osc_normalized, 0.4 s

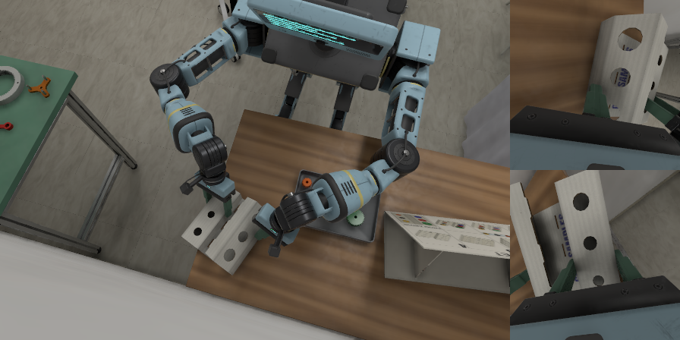R 676 -155 813, 40 15 -91, -26 -93 -27, 67. L 717 -11 824, 24 -39 -89, -26 -91 33, 0. Base. Camera 887 71 1792, -34 -16 -93, -34 94 -3

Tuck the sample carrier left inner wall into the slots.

[0.000, 0.000, 0.000, 0.000, 0.000, 0.000, -0.03, 0.200, 0.224, 0.150, 0.068, -0.020, 0.002, 0.72, 0.000, 0.000, 0.000]
